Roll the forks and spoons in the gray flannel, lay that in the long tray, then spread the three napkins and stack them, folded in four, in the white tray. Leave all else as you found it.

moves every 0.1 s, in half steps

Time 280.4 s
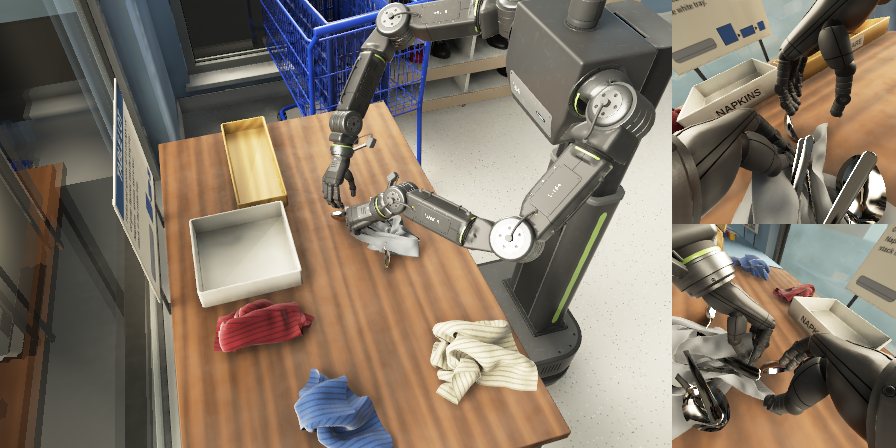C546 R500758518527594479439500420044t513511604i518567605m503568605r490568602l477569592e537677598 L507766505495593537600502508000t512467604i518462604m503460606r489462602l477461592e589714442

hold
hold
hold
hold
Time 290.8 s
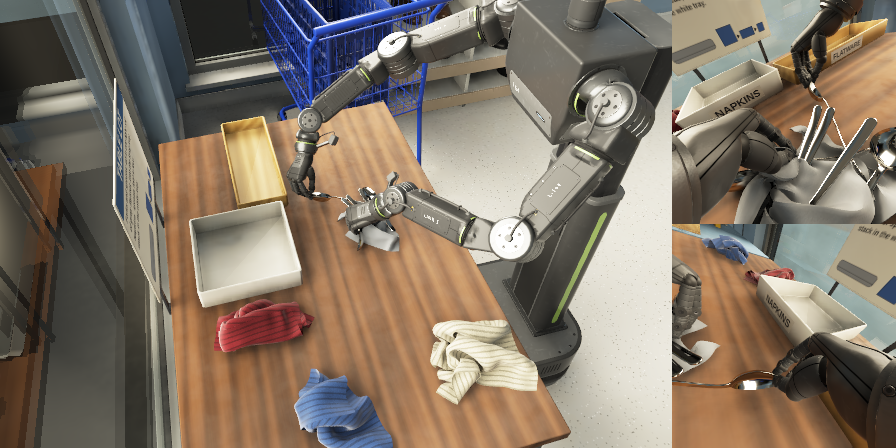C546 R474763528524595480439499421000t514536603i519545606m503536600r490539600l477541592e538690583 L507766505495593537600502508000t513462603i519458605m503461606r489462602l478459592e589714442

R489496513502506501500t500521489
Rt499520490i497479490m500500501r500499500
L503500499i496520490
Ri498477489m500499500
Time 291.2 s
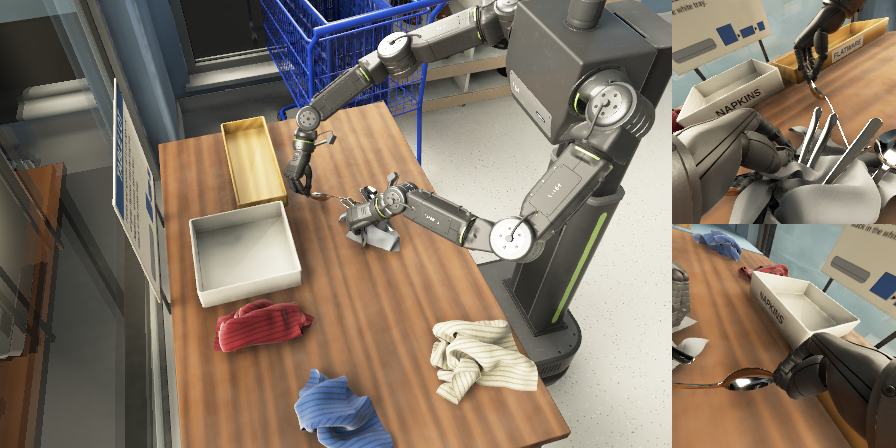C546 R472763531524595480436500423000t513541601i517541605m504537601r490538601l477539592e537689583 L507767505496593537600502508000t513461603i519457606m503461606r489462602l477461591e589714441

Rt504520488i498484492m500498499l500504500
Rt504520488 Lt503478488i497519491m502509495
Rm501497499 Lt502485492i497515493m502507496
Lt502491496i498512495m501505497
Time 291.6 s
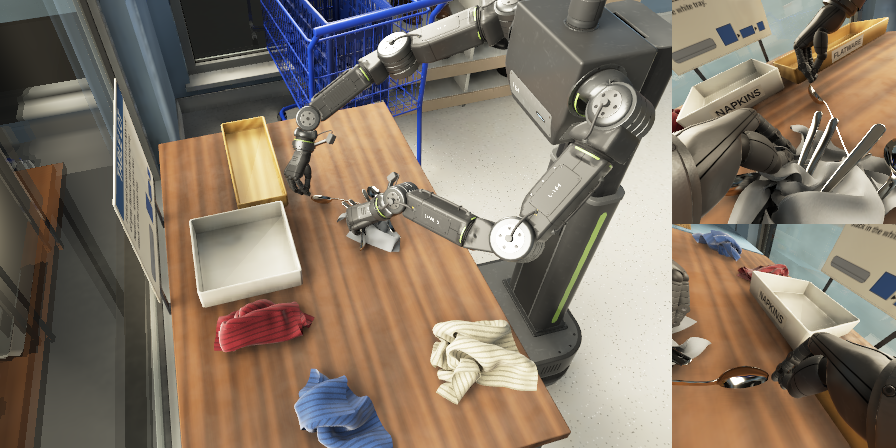C546 R472763531524595480436500423000t512543600i518539604m503538602r490538601l477543592e537689583 L507766505495593537600502508000t512462603i518457606m502461606r489462602l477461591e589714441

R506496500m501496499
hold
Li496510496
Rm500496498
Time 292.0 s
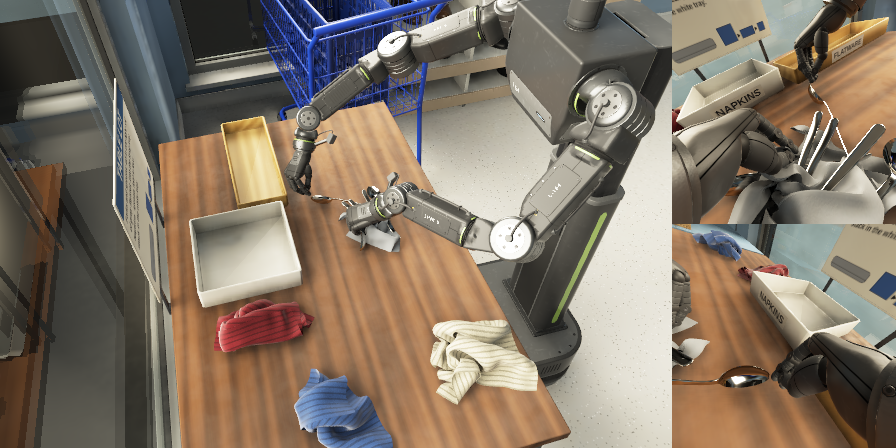C546 R473763531524595480436500423000t512543600i519540604m504537603r490538601l477543592e537689583 L507766505495593537600502508000t514463603i522459605m502462606r489462602l477461591e589714441

hold
Rt504519489
hold
hold
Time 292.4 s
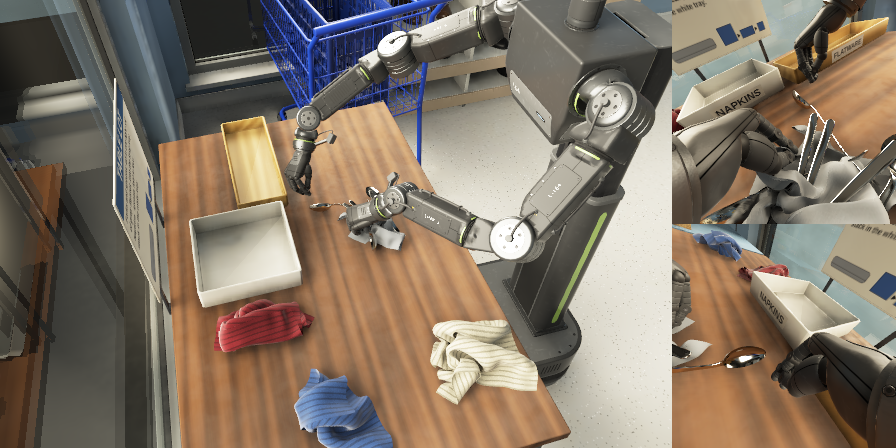C546 R473763531524595480436500423000t512544600i519540604m504537603r490538601l477543592e537689583 L507766505495593537600502508000t514463603i521459605m502462606r489462602l477461591e589714441

hold
hold
hold
hold
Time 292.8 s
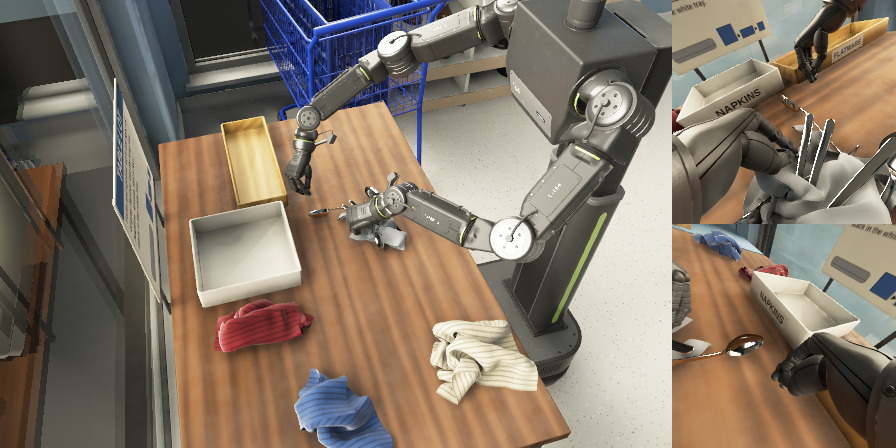C546 R473763531524595480436500423000t512544600i519540604m504537603r490538601l477543592e537689583 L507766505495593537600502508000t514463603i521459605m502462606r489462602l477461591e589714441

hold
hold
hold
hold
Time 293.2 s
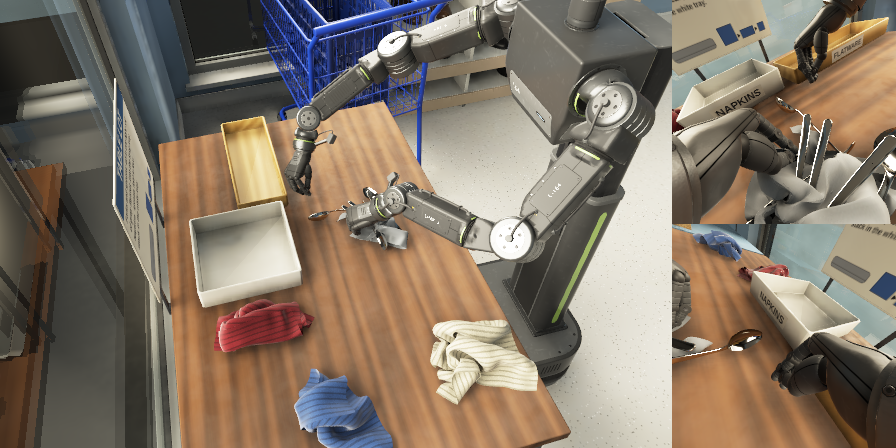C546 R473763531524595480436500423000t512544600i519540604m504538603r490538601l477543592e537689583 L507766505495593537600502508000t514463603i521459605m502462606r489462602l477461591e589714441

hold
hold
hold
hold
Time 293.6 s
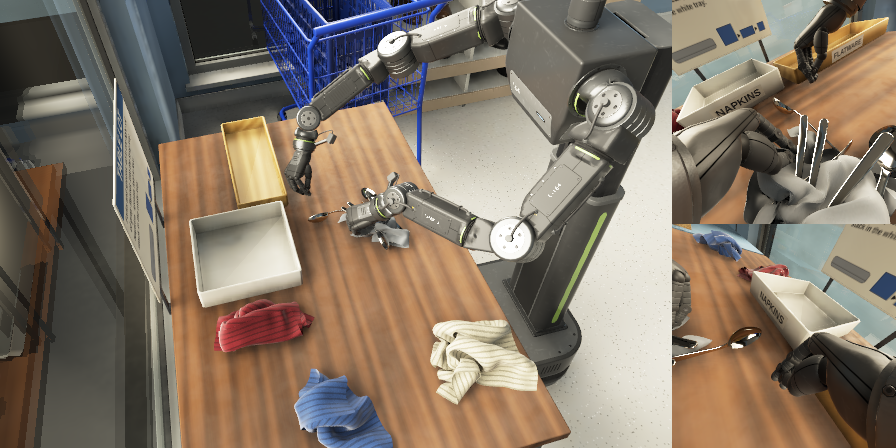C546 R473763531524595480436500423000t512544600i519540604m504538603r490538601l477543592e537689583 L507766505495593537600502508000t514463603i521459605m502462606r489462602l477461591e589714441

hold
hold
hold
hold
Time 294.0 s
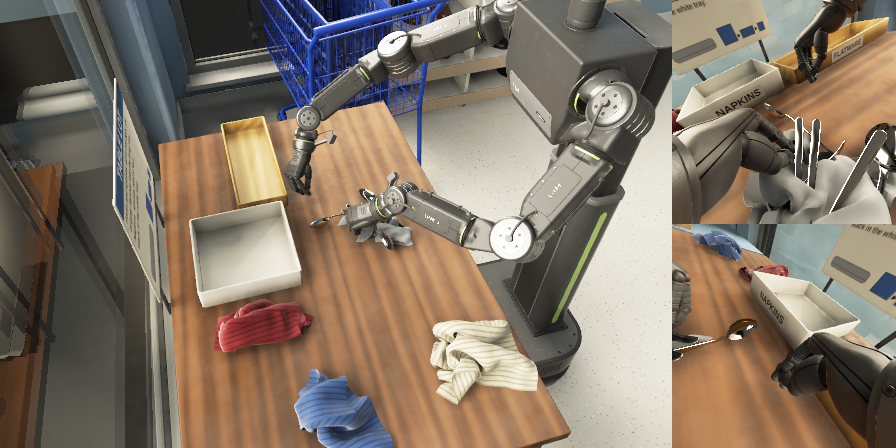C546 R473763531524595480436500423000t512544600i519540604m504538603r490538601l477543592e537689583 L507766505495593537600502508000t514463603i521459605m502462605r489462602l477461591e589714441

hold
hold
hold
hold
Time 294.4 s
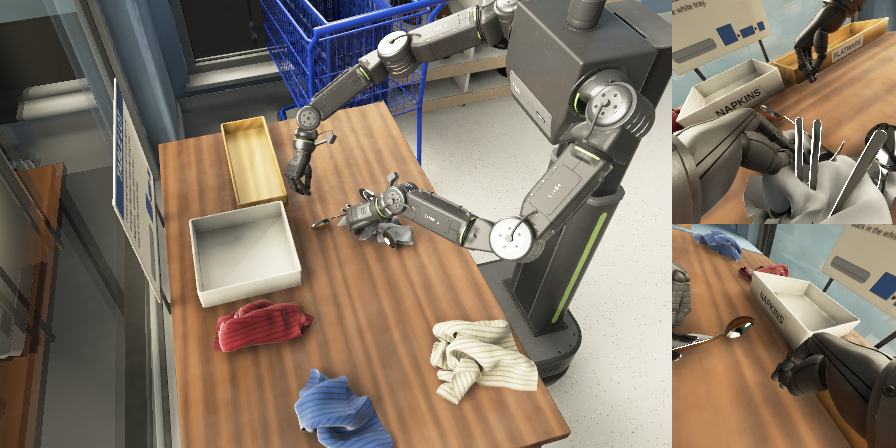C546 R473763531524595480436500423000t512544600i519540604m504538603r490538601l477543592e537689583 L507766505495593537600502508000t514463603i521459605m502462605r489462602l477461591e589714441

hold
hold
hold
hold
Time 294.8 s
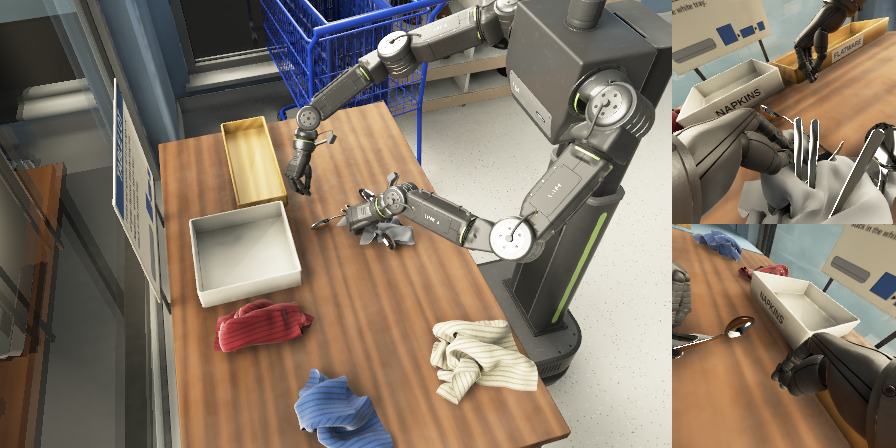C546 R473763531524595480436500423000t512544600i519540604m504538603r490538601l477543592e537689583 L507766505495593537600502508000t514463603i521459605m502462605r489462602l477461591e589714441

hold
hold
hold
hold
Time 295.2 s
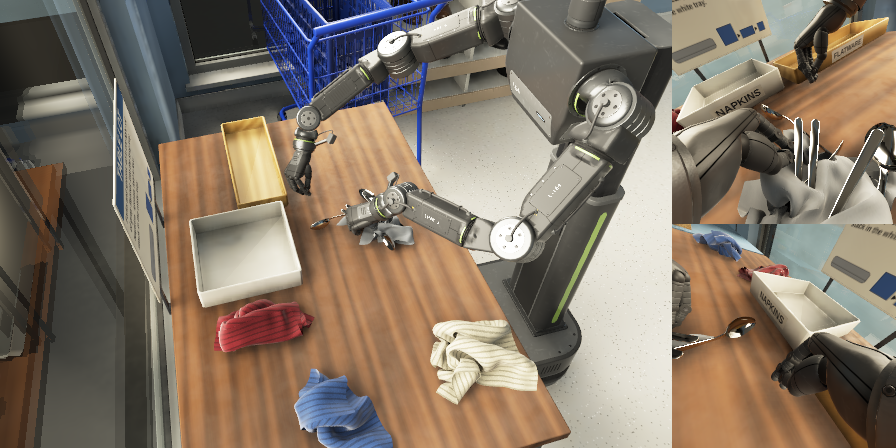C546 R473763531524595480436500423000t512544600i519540604m504538603r490538601l477543592e537689583 L507766505495593537600502508000t514463603i521459605m502462605r489462602l477461591e589714441

hold
hold
hold
hold
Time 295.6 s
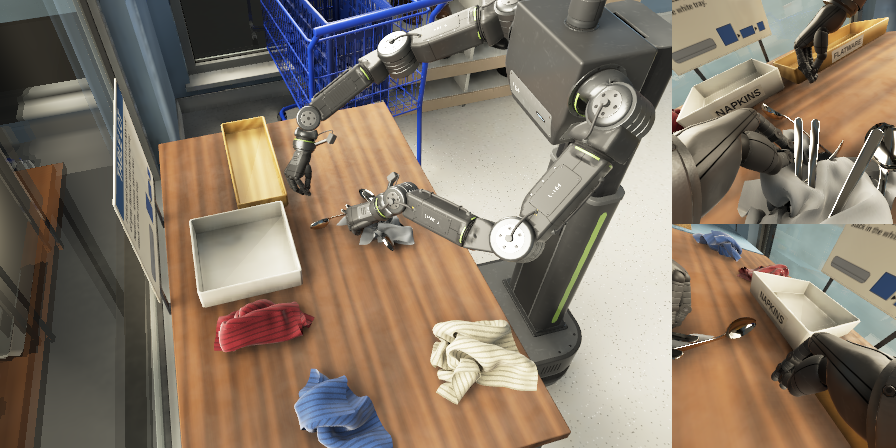C546 R473763531524595480436500423000t512544600i519540604m504538603r490538601l477543592e537689583 L507766505495593537600502508000t514463603i521459605m502462605r489462602l477461591e589714441

hold
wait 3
Rt503515491i497488494m500497498
Rt505513493i498493497m500497499
Rt518521488i500513503m499510505r499507503l499502500
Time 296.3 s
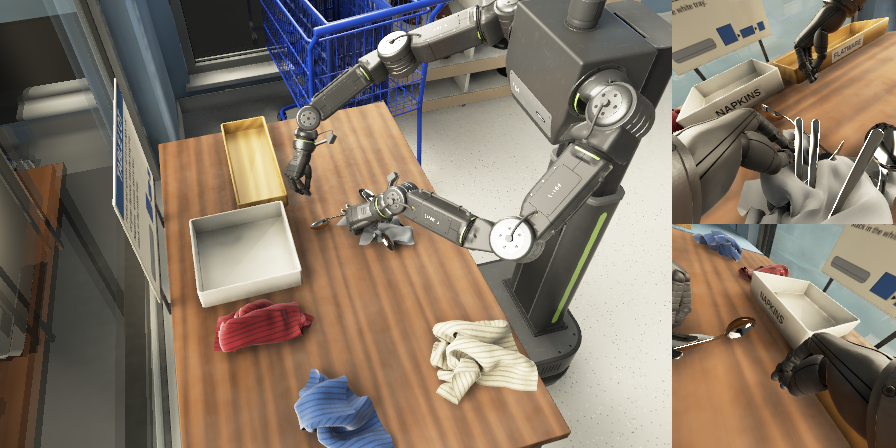C546 R473763531524595480436500423000t512544600i519540605m503537603r490538601l477543592e537689583 L507766505495593537600502508000t514463603i521459605m502462605r489462602l477461591e589714441

Rt529526483i503543501m498542509r496530506l494513501
Rt535530476i506566486m499573496r495557499l489533498
Rt528531469i503559476m500573482r496569482l489547488
Rt510522473i500539476m503547479r499553477l495544480
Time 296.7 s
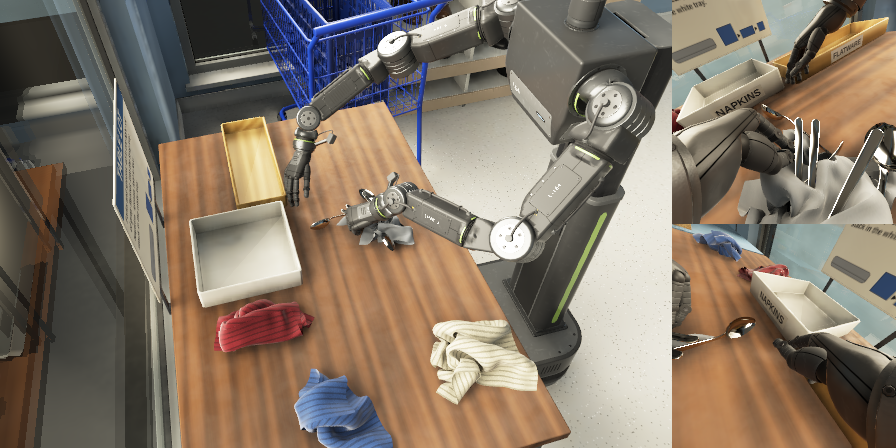C546 R473763531524595480436500423018t547573579i524603597m501605604r485592602l466575591e537689583 L507766505495593537600502508000t514463603i521459605m502462605r489462602l477461591e589714441

Ri498513490r499522487l499525484
Rt499505493i497499501m502504496r499505495l501508493
Rt500494504i493478517m500481510r500490507l501502498
Rt496481511i491452522m500439509r503456513l502484509
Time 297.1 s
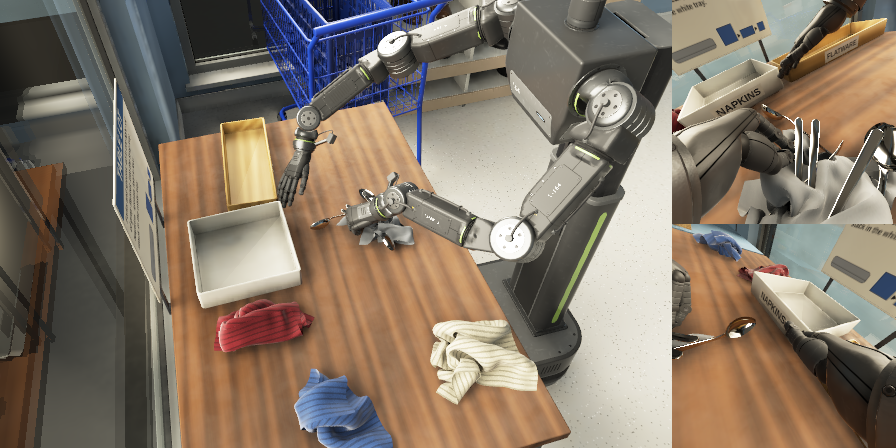C546 R473763531524595480436500423017t548585564i520611591m504619595r484614589l466599576e537689583 L507766505495593537600502508000t514463603i521459605m502462605r489462602l477461591e589714441

Rt487469511i494435515m501419480r506425493l510449506
Rt476462502i498449505m502439462r507431466l514436482
Rt476469496i501471498m502474465r508464456l511453467
Rt484480495i500490498m501495484r503491474l506484470
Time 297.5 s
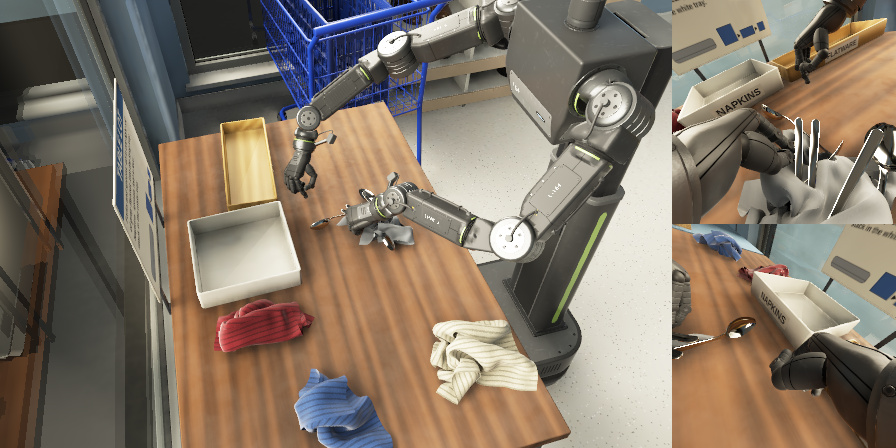C546 R473763531524595480436500423000t527547572i514547606m505538569r492534567l479534565e537689583 L507766505495593537600502508000t514463603i521459605m502462605r489462602l477461591e589714441

Rt492493496i500496499m500498494l503499486
Rt496497498i500496499m500499496r499500496l501500495
R506496500t498498498i500496499
R513492504
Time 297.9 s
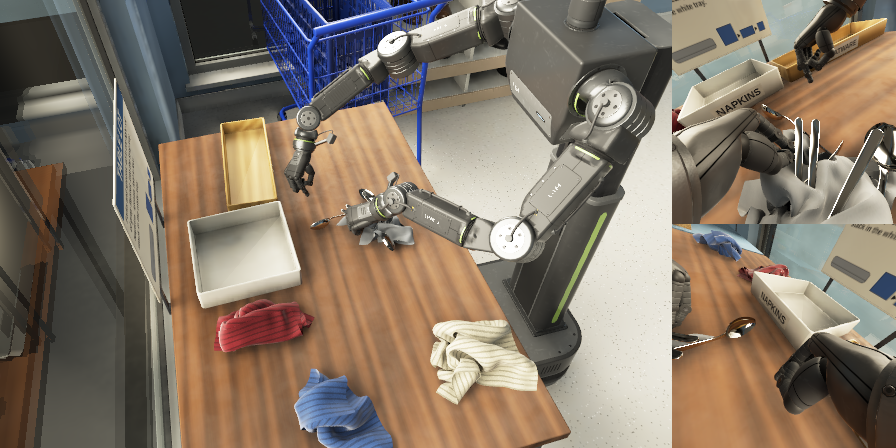C546 R473763531524595480436500423000t518539568i514542605m505536563r491534556l481532551e537689584 L507766505495593537600502508000t514463603i521459605m502462605r489462602l477461591e589714441

R523484512e498480544
R540474519
R552466528
R563462531
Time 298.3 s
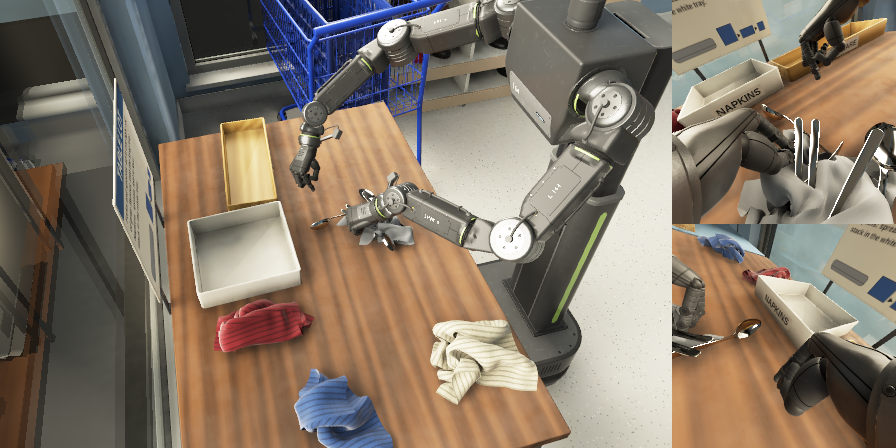C546 R477760533523595480436500423000t518538567i514541605m505536562r491534556l481532551e538685594 L507767505495593537600502508000t514463603i521459605m502462605r489462602l477461591e589714441

R568462531500502500500
R572468526503506505500
R572478519504508508500e514442561
R564488510506512508500
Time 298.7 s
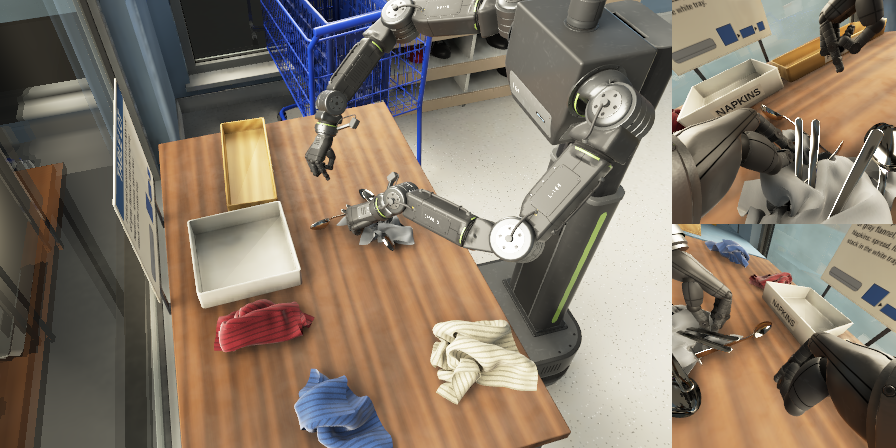C546 R488755538520596481434499425000t518538567i514541605m505536562r491534556l481532551e541676608 L507766505495593537600502508000t514463603i521459605m502462605r489462602l477461591e589714441

R556496504506512508500e495440515
R550500502506514508500e492446504
R558504498506512508500
R563502495505514510500
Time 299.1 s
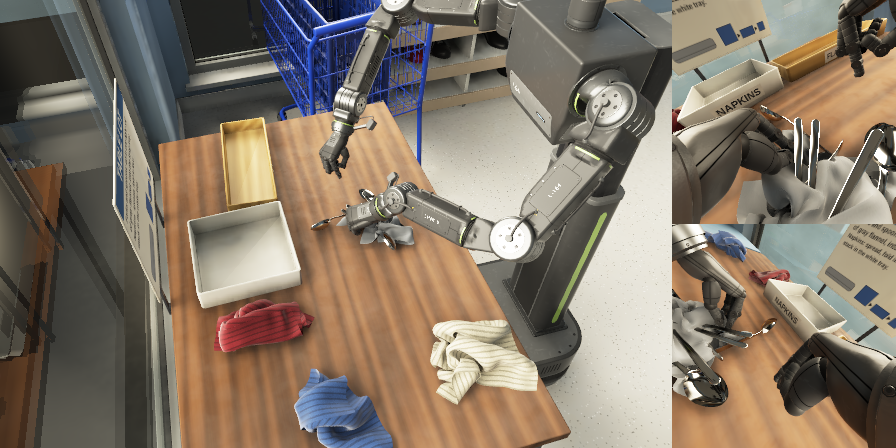C546 R496755539514598483429498430000t518538567i514541605m505536562r491534556l481532551e541667611 L507766505495593537600502508000t514463603i521459605m502462605r489462602l477461591e589714441

R566504497506516515500
R565502500507520517500
R566502503508524520500
R559502500506522519500
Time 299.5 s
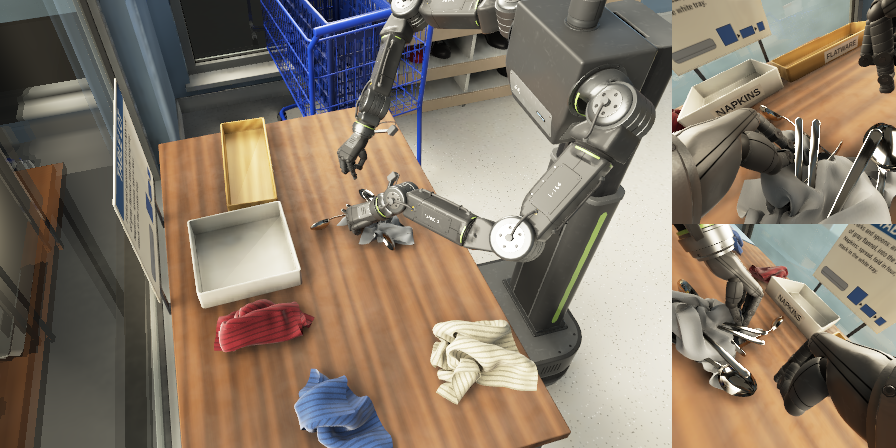C546 R507756539504599487422495437000t518538567i514541605m505536562r491534555l481532551e549677620 L507766505495593537600502508000t514463603i521459605m502462605r489462602l477461591e589714441

R545502498506516515500
R528500499503510509500
hold
hold
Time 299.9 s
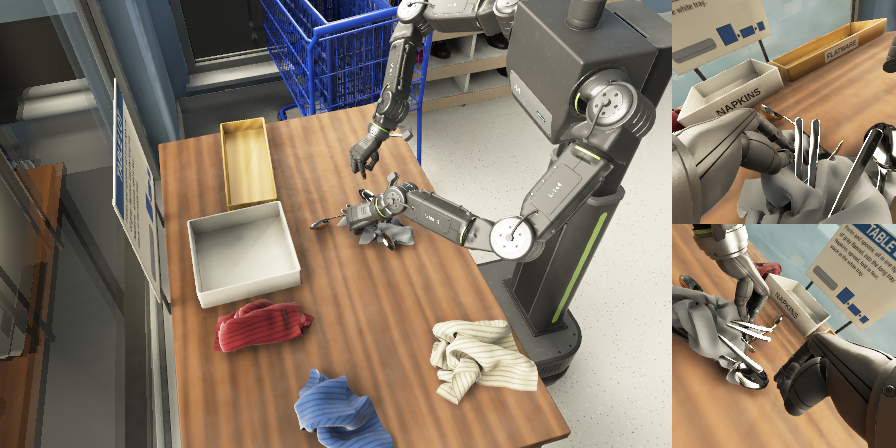C546 R513756539497599489418491443000t518538567i514541605m505536562r491534555l481532551e553682622 L507766505495593537600502508000t514463603i521459605m502462605r489462602l477461591e589714442

hold
hold
hold
hold
R501500498
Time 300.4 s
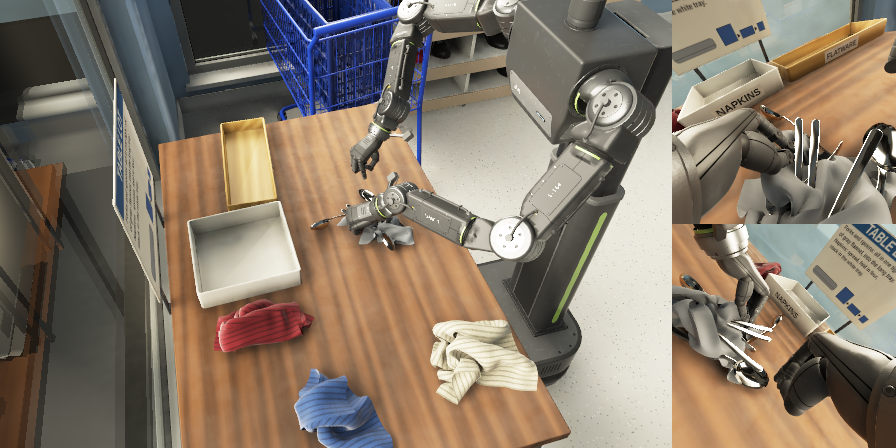C546 R513756539497599489418491444000t518538567i514541605m505536562r491534555l481532551e553682622 L507766505495593537600502508000t514463603i521459605m502462605r489462602l477461591e589714442

hold
hold
hold
hold
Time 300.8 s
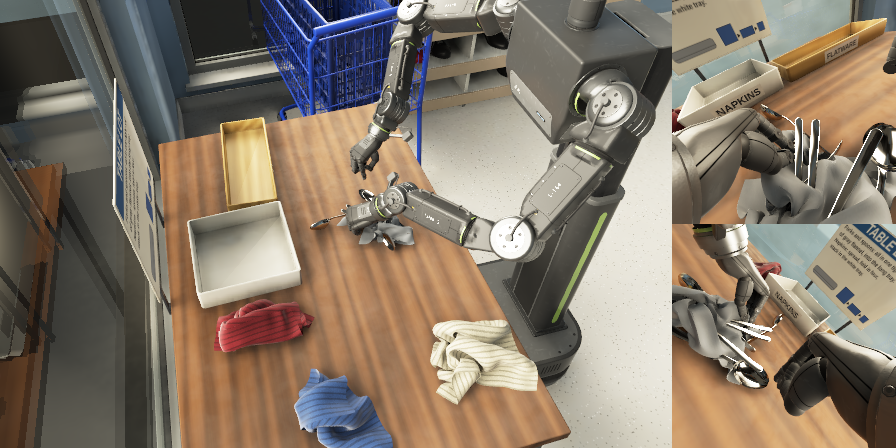C546 R513756539497599489418491444000t518538567i514541605m505536562r491534555l481532551e553682622 L507766505495593537600502508000t514463603i521459605m502462605r489462602l477461591e589714442

hold
hold
hold
hold
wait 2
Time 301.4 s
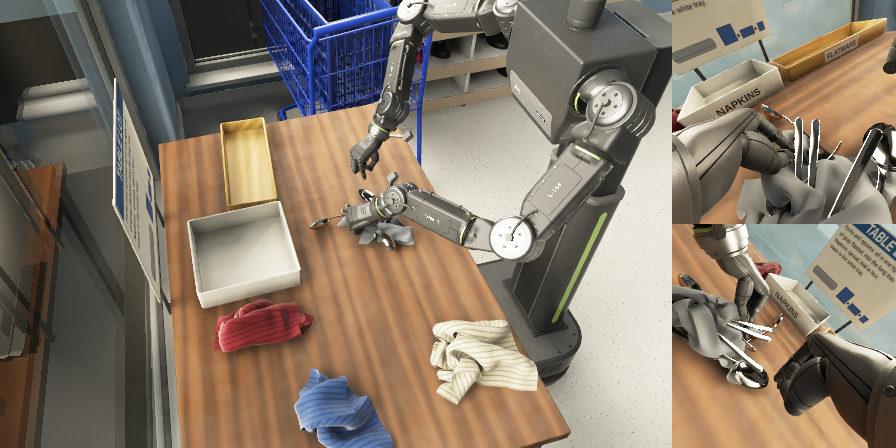C546 R513756539497599489418491444000t518538567i514541605m505536562r491534555l481532551e553682622 L507766505495593537600502508000t514463603i521459605m502462605r489462602l477461591e589714442

hold
hold
hold
hold
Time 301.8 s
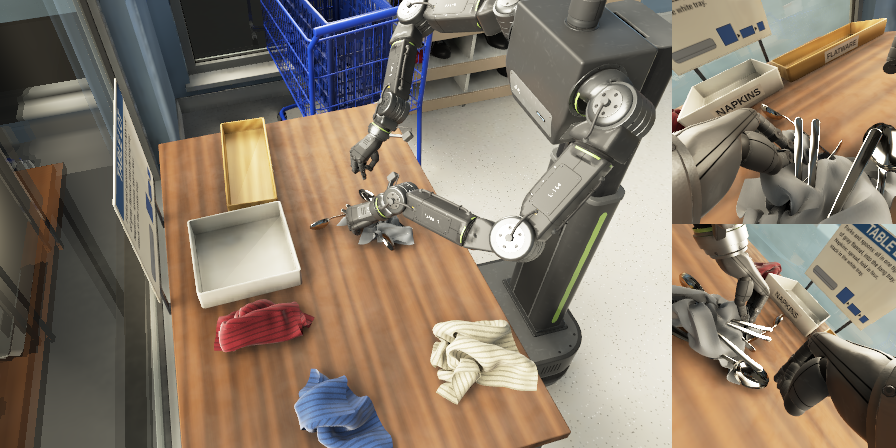C546 R513756539497599489418491444000t518538567i514541605m505536562r491534555l481532551e553682622 L507766505495593537600502508000t514463603i521459605m502462605r489462602l477461591e589714442

hold
hold
hold
hold
hold
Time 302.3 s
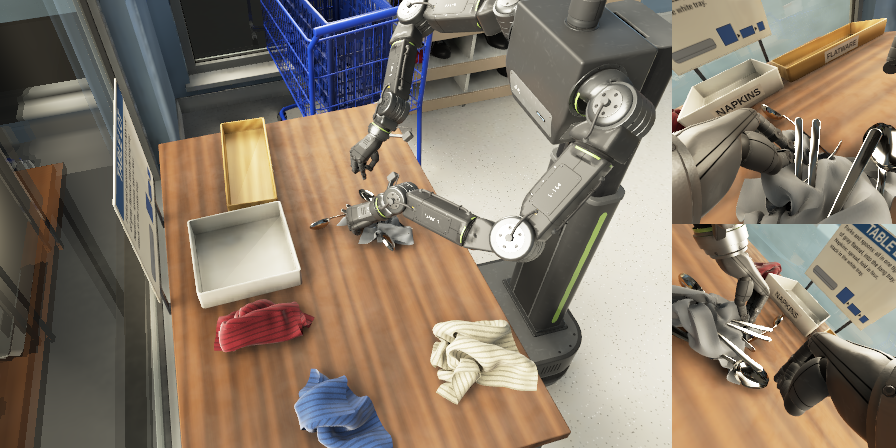C546 R513756539497599489418491444000t518538567i514541605m505536562r491534555l481532551e553682622 L507766505495593537600502508000t514463603i521459605m502462605r489462602l477461591e589714442

hold
hold
hold
hold
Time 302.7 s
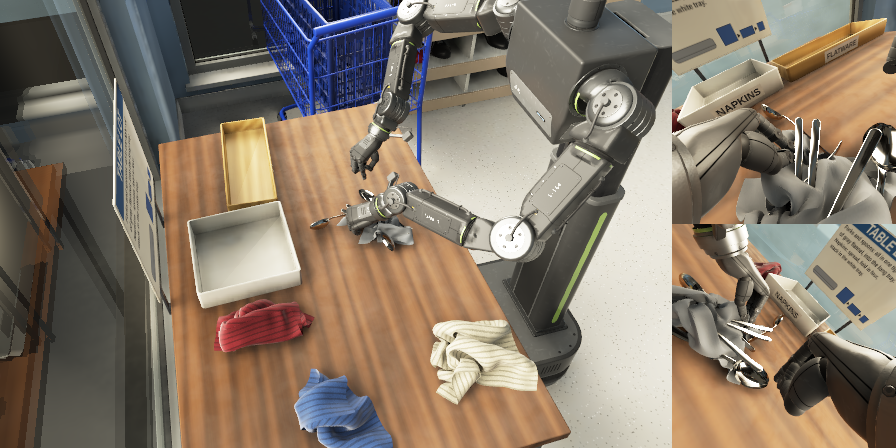C546 R513756539497599489418491444000t518538567i514541605m505536562r491534555l481532551e553682622 L507766505495593537600502508000t514463603i521459605m502462605r489462602l477461591e589714442

hold
hold
hold
hold
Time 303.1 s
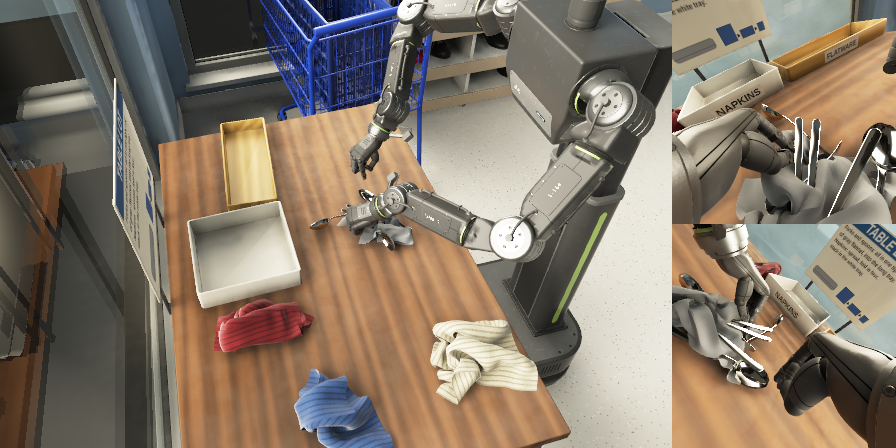C546 R513756539497599489418491444000t518538567i514541605m505536562r491534555l481532551e553682622 L507766505495593537600502508000t514463603i521459605m502462605r489462602l477461591e589714442

hold
hold
hold
hold
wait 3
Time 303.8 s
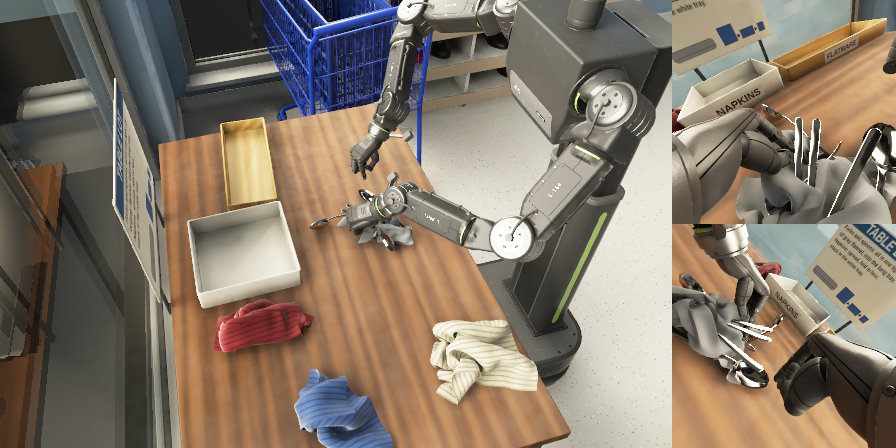C546 R513756539497599489418491444000t518538567i514541605m505536562r491534555l481532551e553682622 L507766505495593537600502508000t514463603i521459605m502462605r489462602l477461591e589714442

hold
hold
hold
hold
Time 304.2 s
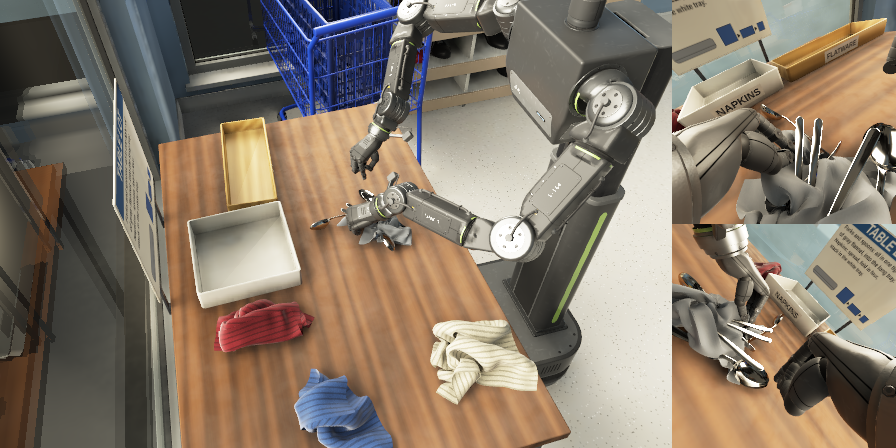C546 R513756539497599489418491444000t518538567i514541605m505536562r491534555l481532551e553682622 L507766505495593537600502508000t514463603i521459605m502462605r489462602l477461591e589714442

hold
hold
hold
hold
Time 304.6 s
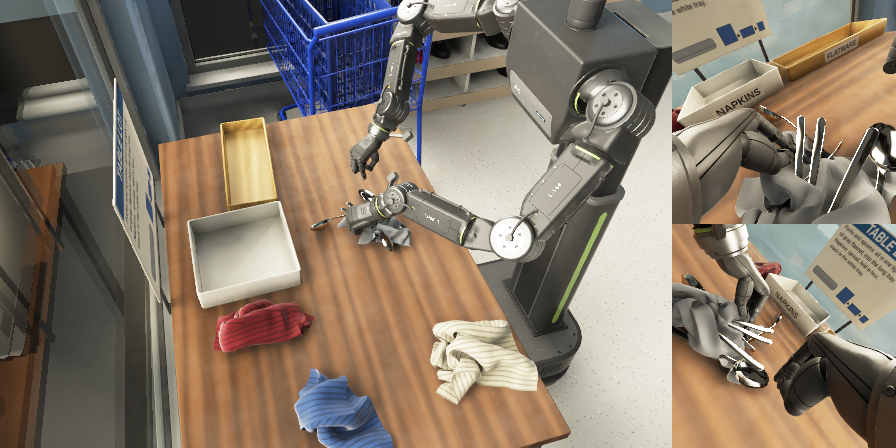C546 R513756539497599489418491444000t518538567i514541605m505536562r491534555l481532551e553682622 L507766505495593537600502508000t514463603i521459605m502462605r489462602l477461591e589714442

hold
hold
hold
hold
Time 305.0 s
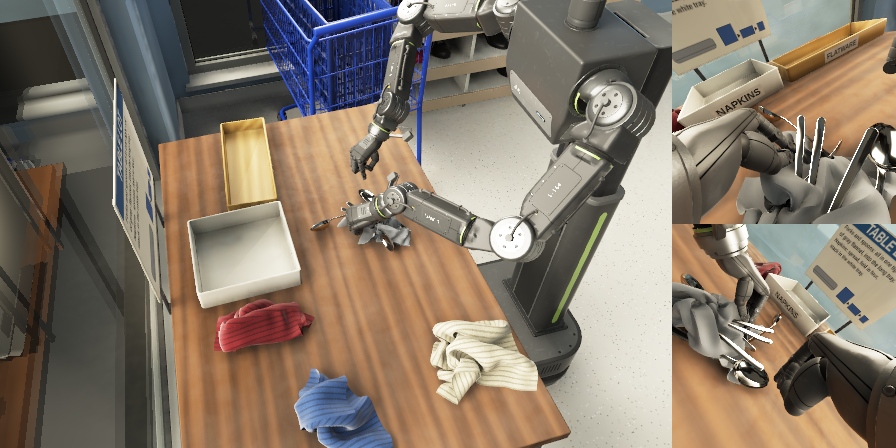C546 R513756539497599489418491444000t518538567i514541605m505536562r491534555l481532551e553682622 L507766505495593537600502508000t514463603i521459605m502462605r489462602l477461591e589714442

hold
hold
hold
hold
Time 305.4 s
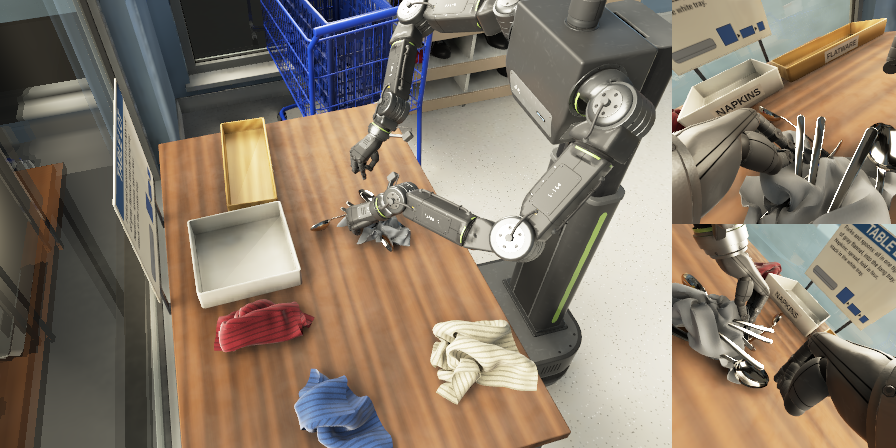C546 R513756539497599489418491444000t518538567i514541605m505536562r491534555l481532551e553682622 L507766505495593537600502508000t514463603i521459605m502462605r489462602l477461591e589714442

hold
hold
hold
hold
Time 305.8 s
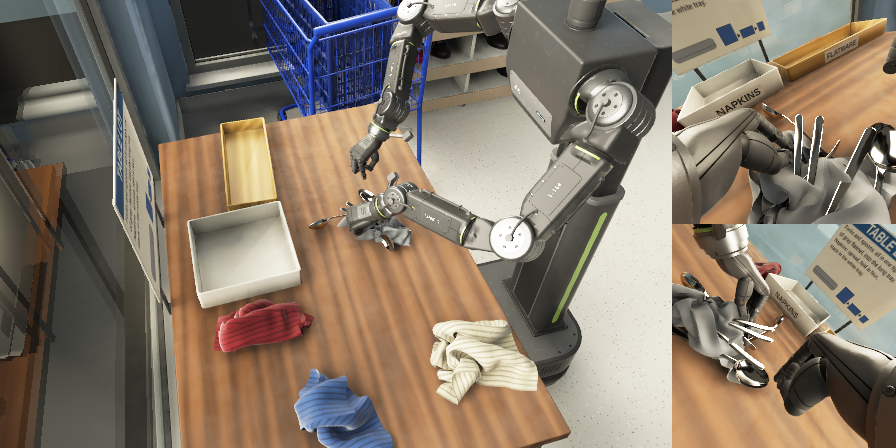C546 R513756539497599489418491444000t518538567i514541605m505536562r491534555l481532551e553682622 L507766505495593537600502508000t514463603i521459605m502462605r489462602l477461591e589714442

hold
hold
hold
hold
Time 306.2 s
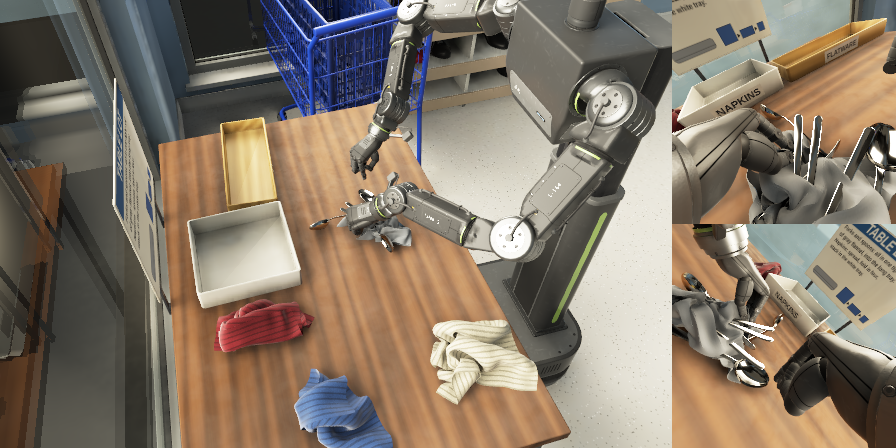C546 R513756539497599489418491444000t518538567i514541605m505536562r491534555l481532551e553682622 L507766505495593537600502508000t514463603i521459605m502462605r489462602l477461591e589714442

hold
hold
hold
hold
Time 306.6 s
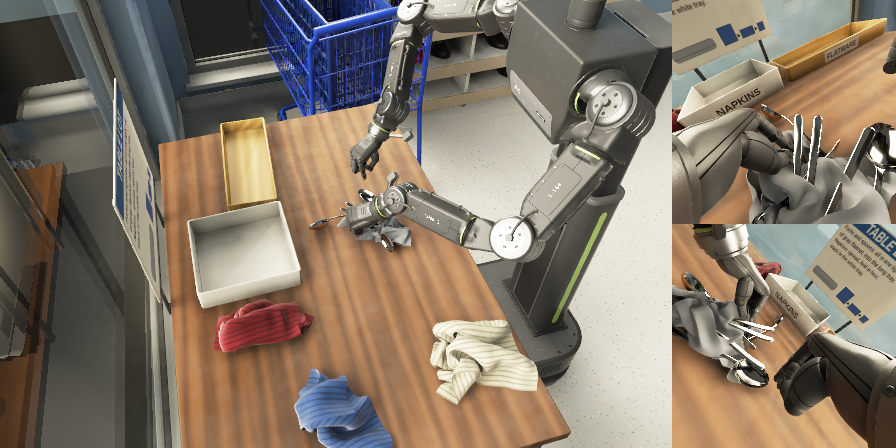C546 R513756539497599489418491444000t518538567i514541605m505536562r491534555l481532551e553682622 L507766505495593537600502508000t514463603i521459605m502462605r489462602l477461591e589714442

hold
R503502497
R504508495
R505516491
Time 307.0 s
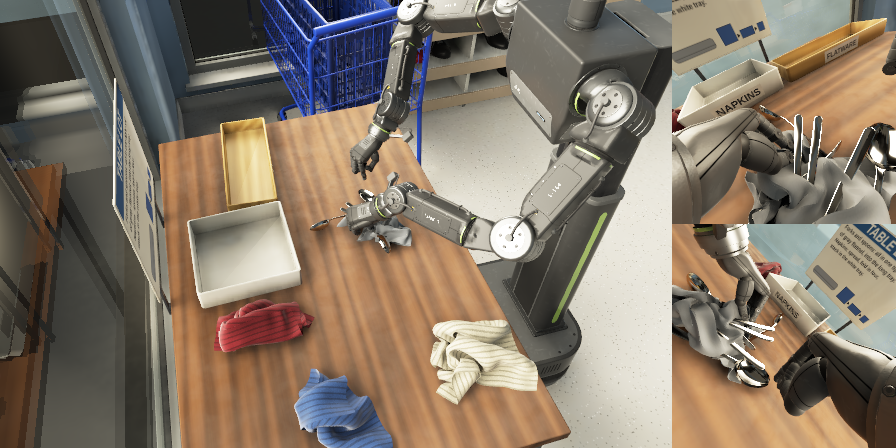C546 R513757538497599489418491444000t518538567i514541605m505536562r491534555l481532551e553683622 L507766505495593537600502508000t514463603i521459605m502462605r489462602l477461591e589714442

R506524487
R507528485
R504530487
R503526491e493514483
